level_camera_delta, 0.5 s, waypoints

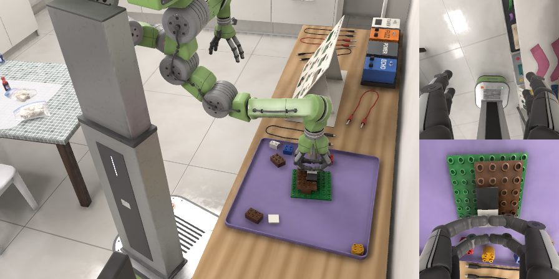R 253 1033 1063, 2 100 3, -98 2 19, 0, tips 19 -8 125, 18 7 124, -18 7 128, -18 -7 128. L -8 961 1756, 0 100 0, 79 0 -61, 126, tips 18 74 147, 18 -74 147, -18 -74 147, -18 74 147. Base. Camera 1068, -6 64 77, 100 9 0

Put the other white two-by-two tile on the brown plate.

R471475461502535501535t500483507i500519507m500518502r500482502 L502500499500500500500 B500500500
